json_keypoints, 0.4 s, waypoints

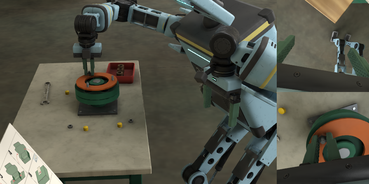R 507 -310 133, 0 0 -100, -89 45 0, 16. L 362 393 250, 0 0 -100, 0 -100 0, 110. Base. Camera 993 1224 817, -38 -82 -44, -90 43 -2
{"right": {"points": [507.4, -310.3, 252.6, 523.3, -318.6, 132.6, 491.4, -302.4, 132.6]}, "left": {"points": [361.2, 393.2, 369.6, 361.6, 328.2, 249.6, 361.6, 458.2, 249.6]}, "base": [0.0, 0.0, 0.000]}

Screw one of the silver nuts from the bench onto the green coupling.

{"right": {"points": [507.3, -310.4, 252.6, 530.0, -322.2, 132.6, 484.7, -299.0, 132.6]}, "left": {"points": [360.8, 393.0, 369.7, 361.3, 328.0, 249.7, 361.2, 458.0, 249.7]}}
